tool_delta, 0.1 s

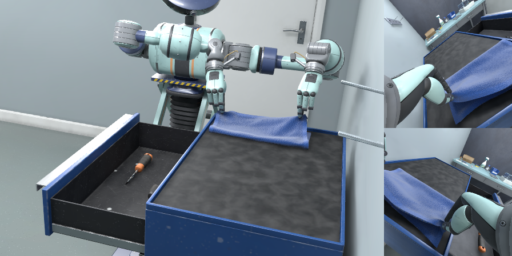R 136 570 1586, 21 98 -4, -18 0 -98, 0, tips 16 38 124, 16 54 125, 7 45 63, -10 43 55. L 389 536 1494, -1 100 -2, 35 2 94, 0, tips 16 -39 124, 17 -55 126, 6 -43 69, -10 -41 61. Camera 779, 2 38 93, 100 -6 0

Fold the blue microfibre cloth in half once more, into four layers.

R505507476500500502500t501514495i502486495r500499501 L496490486498500499500t501485494i502515494m500500497r500499497
